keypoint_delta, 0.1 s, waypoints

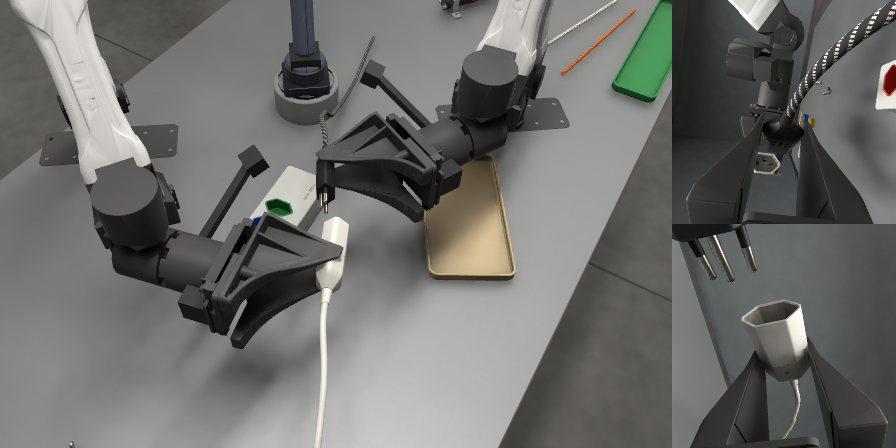R -6 505 340, 95 -1 -32, 0 -100 1, 39. L -9 514 475, -85 0 -52, 1 100 -1, 34. Camera 683, 0 79 61, 100 0 0

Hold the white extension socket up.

R500500501500490502500510502 L500500500500490501500509501
